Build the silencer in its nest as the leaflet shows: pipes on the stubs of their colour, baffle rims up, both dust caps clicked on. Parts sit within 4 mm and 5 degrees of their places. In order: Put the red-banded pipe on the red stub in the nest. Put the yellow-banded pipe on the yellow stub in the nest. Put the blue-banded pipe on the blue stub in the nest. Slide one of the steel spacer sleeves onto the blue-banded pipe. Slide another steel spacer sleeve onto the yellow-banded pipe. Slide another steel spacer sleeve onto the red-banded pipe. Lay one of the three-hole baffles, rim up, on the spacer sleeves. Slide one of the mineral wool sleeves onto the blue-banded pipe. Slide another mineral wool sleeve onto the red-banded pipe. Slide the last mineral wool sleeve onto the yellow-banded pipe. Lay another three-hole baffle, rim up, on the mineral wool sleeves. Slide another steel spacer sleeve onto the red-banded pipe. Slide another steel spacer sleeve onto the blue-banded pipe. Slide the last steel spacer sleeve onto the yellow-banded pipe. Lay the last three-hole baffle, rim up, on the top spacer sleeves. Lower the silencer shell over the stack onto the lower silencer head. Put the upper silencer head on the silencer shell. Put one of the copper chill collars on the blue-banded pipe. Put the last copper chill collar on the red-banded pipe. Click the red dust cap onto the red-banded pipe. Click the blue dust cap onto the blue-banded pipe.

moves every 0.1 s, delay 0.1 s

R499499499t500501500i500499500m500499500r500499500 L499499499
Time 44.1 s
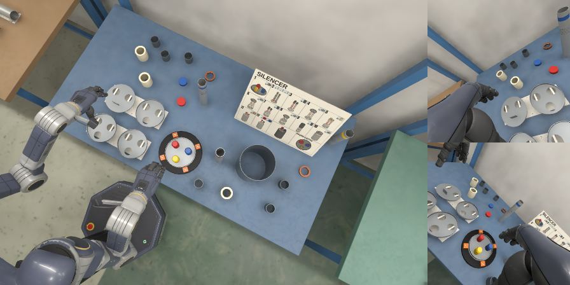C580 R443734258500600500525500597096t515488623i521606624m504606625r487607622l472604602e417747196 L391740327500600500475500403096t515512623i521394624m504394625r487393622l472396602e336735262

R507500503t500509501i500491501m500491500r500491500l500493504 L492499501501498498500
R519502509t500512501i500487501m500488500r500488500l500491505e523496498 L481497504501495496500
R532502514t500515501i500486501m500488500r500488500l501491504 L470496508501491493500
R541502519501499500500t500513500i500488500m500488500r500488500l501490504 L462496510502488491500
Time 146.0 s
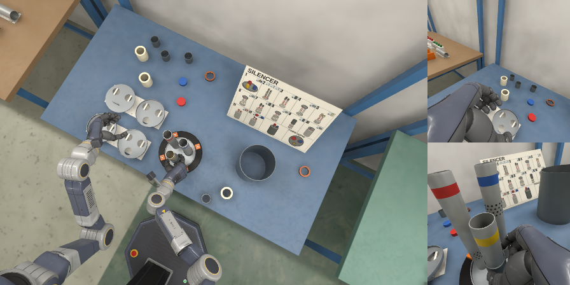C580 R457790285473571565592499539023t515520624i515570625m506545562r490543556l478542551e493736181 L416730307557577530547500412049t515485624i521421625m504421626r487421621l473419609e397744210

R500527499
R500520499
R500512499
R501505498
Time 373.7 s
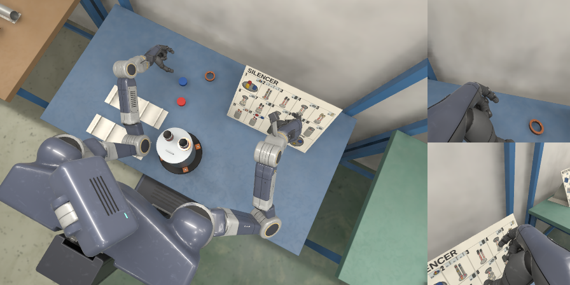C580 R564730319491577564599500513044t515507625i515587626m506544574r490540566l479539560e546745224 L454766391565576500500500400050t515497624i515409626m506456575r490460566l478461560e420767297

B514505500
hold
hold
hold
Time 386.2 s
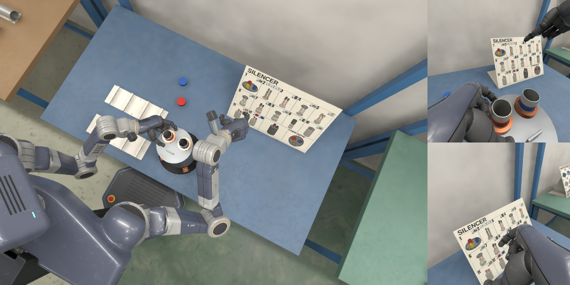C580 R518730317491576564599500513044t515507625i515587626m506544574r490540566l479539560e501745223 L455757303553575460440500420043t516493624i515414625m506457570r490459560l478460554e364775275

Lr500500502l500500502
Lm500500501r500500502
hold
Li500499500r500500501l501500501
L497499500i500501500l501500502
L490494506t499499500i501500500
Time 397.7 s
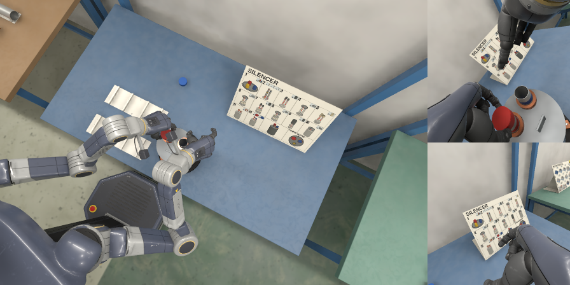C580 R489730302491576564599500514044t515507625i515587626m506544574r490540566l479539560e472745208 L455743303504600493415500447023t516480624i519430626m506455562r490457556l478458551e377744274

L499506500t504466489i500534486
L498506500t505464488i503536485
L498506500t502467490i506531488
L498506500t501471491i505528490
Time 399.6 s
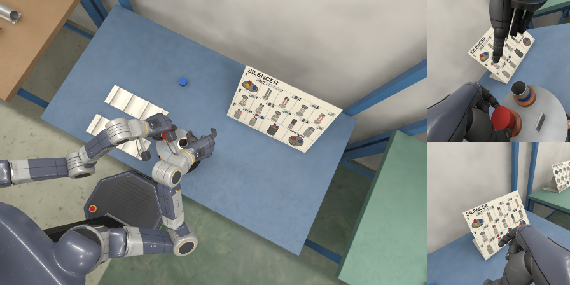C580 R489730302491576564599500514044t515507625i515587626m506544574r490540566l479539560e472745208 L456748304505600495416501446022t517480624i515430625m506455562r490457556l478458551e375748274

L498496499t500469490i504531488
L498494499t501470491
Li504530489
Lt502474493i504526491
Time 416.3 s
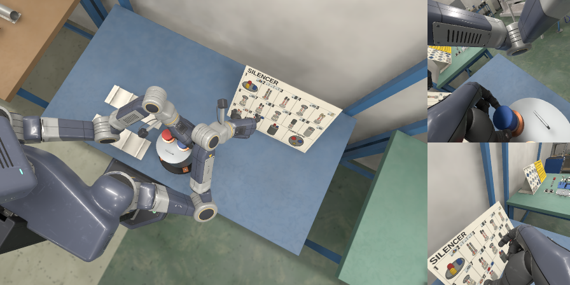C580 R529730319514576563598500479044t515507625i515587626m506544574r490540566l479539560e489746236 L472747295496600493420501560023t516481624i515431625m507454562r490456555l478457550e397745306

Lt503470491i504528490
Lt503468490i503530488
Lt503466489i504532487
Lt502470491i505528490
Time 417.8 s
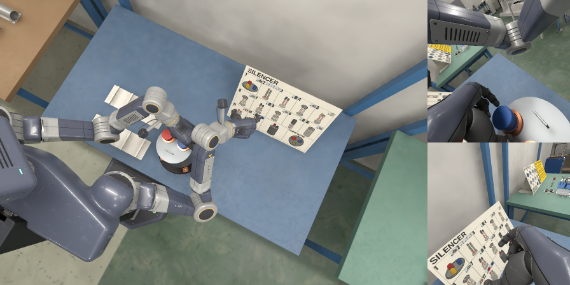C580 R529730319514576563598500479044t515507625i515587626m506544574r490540566l479539560e489746236 L472748296496600493420501560037t515490624i514418625m507456568r490459560l478459554e397745306

Lm500500503r500500502
Lr500500502l501500502
Ll501502502
hold
L501498503l500501501
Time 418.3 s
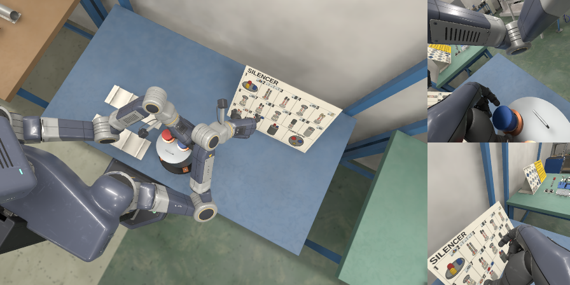C580 R529730319514576563598500479044t515507625i515587626m506544574r490540566l479539560e489746236 L472748296496600493420501560037t515489624i515418625m507457574r490460566l478461559e397745306

L507492512
L512483521
L515473525
L511468526500499500500l501500500
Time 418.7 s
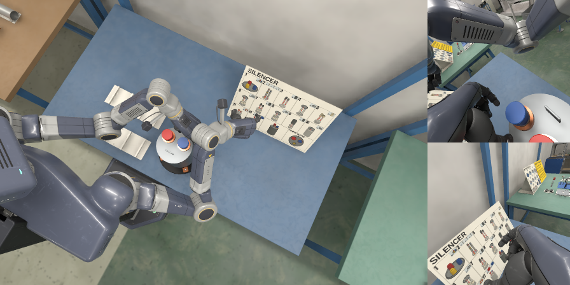C580 R529730319514576563598500479044t515507625i515587626m506544574r490540566l479539560e489746236 L476743302496600493420501560037t515489624i515418625m507457574r490460566l478461559e400740309

L498468525498493498500
L484474525497488497500
L475486525497485497500
L472496524496483496500
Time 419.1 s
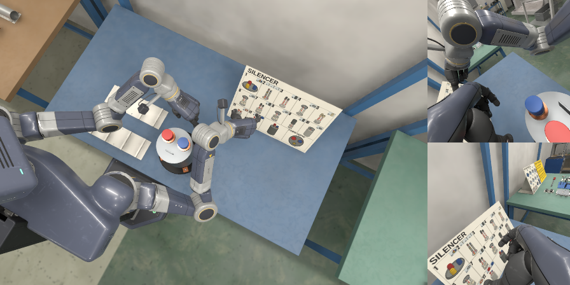C580 R529730319514576563598500479044t515507625i515587626m506544574r490540566l479539560e489746236 L474731314500599490413505550037t515489624i515418625m507457574r490460566l479461559e402733315

L471500524496482496500
L471500524496483497500
L471499524495483497500
L471499524495483497500e488516500
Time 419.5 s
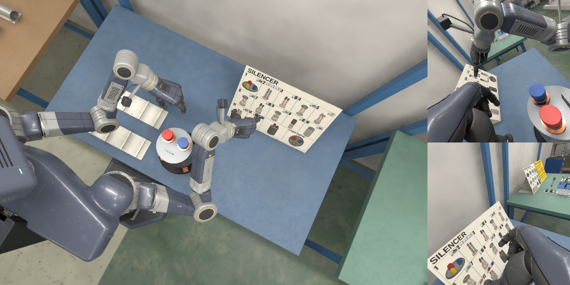C580 R529730319514576563598500479044t515507625i515587626m506544574r490540566l479539560e489746236 L463730325509598484404513524037t515489624i515418625m507457574r490460566l479461559e395743317

L470500524496483497500
L471500523496483497500
L471500523496483497500
L471500523496483497500
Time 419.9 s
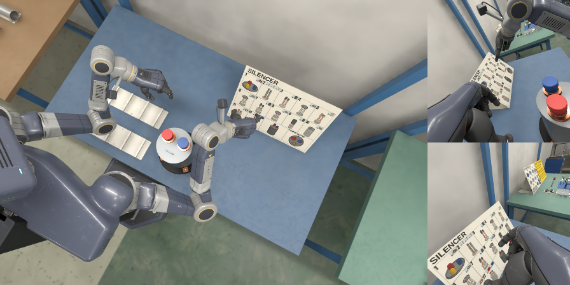C580 R529730319514576563598500479044t515507625i515587626m506544574r490540566l479539560e489746236 L450730336520596481402519496037t515489624i515418625m507457574r490460566l479461559e389751317

L471500524496483497500
L471499524496483497500
L471499524496483496500
L471500524496483496500
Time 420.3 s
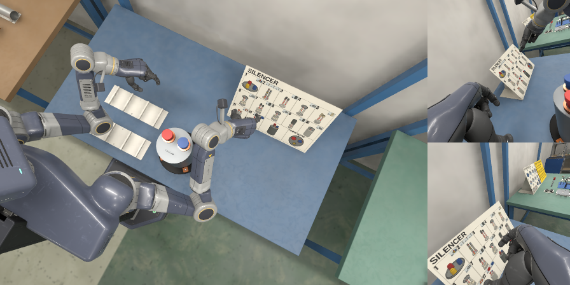C580 R529730319514576563598500479044t515507625i515587626m506544574r490540566l479539560e489746236 L438730347530594481408523469037t515489624i515418625m507457574r490460566l479461559e384756318

L472500525495483497500e494505501
L473499527495483497500
L475500529496483497500
L475500530496482497500
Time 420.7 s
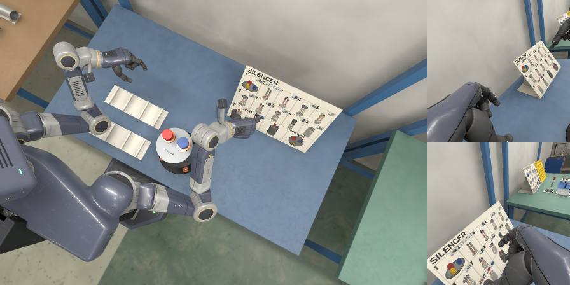C580 R529730319514576563598500479044t515507625i515587626m506544574r490540566l479539560e489746236 L427730359540590484421525444037t515489624i515418625m507457574r490460566l479461559e380758319

L475500531496482496500
L476499532496483496500
L475500532496483497500
L474500530496482497500
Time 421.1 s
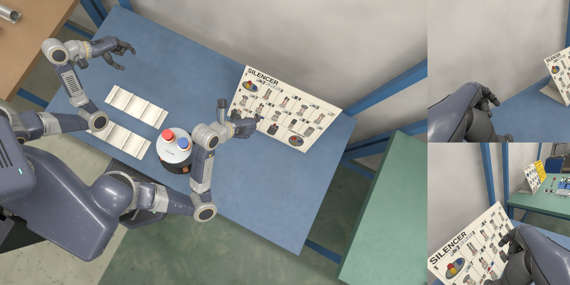C580 R529730319514576563598500479044t515507625i515587626m506544574r490540566l479539560e489746236 L417730373548587490441524423037t515489624i515418625m507457574r490460566l479461559e378759322

L473499528496482496500
L471499527496483496500
L470500526496483497500e500497506
L470500524496483497500
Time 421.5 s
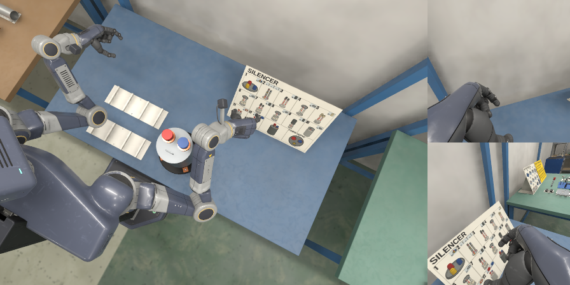C580 R529730319514576563598500479044t515507625i515587626m506544574r490540566l479539560e489746236 L405730387555584498465521409037t515489624i515418625m507457574r490460566l479461559e376759325

L470500522496482496500
L470500521496482496500
L469500519496483497500
L469500518496483497500
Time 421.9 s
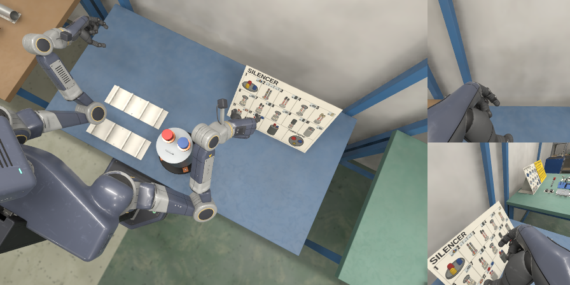C580 R529730319514576563598500479044t515507625i515587626m506544574r490540566l479539560e489746236 L392730397559581508492516402037t515489624i515418625m507457574r490460566l479461559e375758328

L469499516496482496500
L470499515496482496500
L470499514496483497500
L470500513495483497500
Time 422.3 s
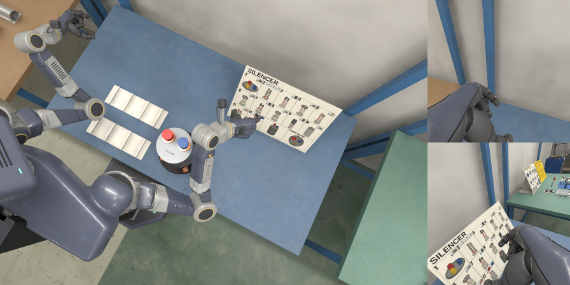C580 R529730319514576563598500479044t515507625i515587626m506544574r490540566l479539560e489746236 L379730405560578519519509402037t515489624i515418625m507457574r490460566l479461559e374756331

L471500512496483496500
L474500510497485497500
L481499508497489498500
L487499505498493499500
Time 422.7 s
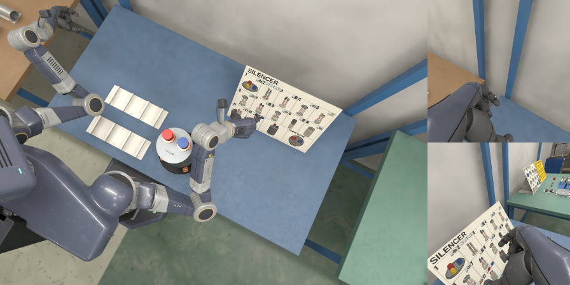C580 R529730319514576563598500479044t515507625i515587626m506544574r490540566l479539560e489746236 L368730411558577528542501409037t515489624i515418625m507457574r490460566l479461559e374754334

L493500502499496500500
hold
hold
hold
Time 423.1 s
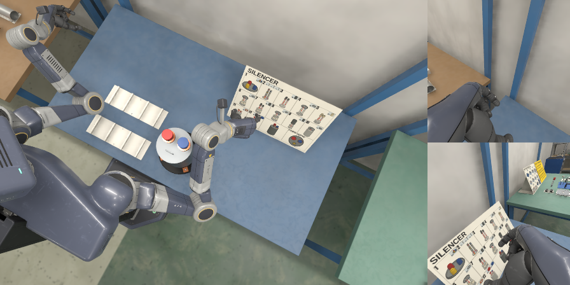C580 R529730319514576563598500479044t515507625i515587626m506544574r490540566l479539560e489746236 L365730412557577530547500412037t515489624i515418625m507457574r490460566l479461559e374754336

hold
hold
hold
hold
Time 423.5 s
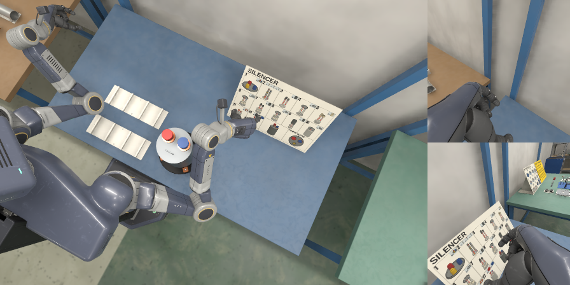C580 R529730319514576563598500479044t515507625i515587626m506544574r490540566l479539560e489746236 L365730412557577530547500412037t515489624i515418625m507457574r490460566l479461559e374754335

hold
hold
hold
hold
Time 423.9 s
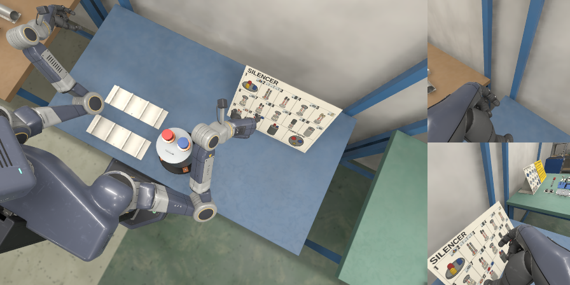C580 R529730319514576563598500479044t515507625i515587626m506544574r490540566l479539560e489746236 L366730412557577530547500411037t515489624i515418625m507457574r490460566l479461559e374754335

done
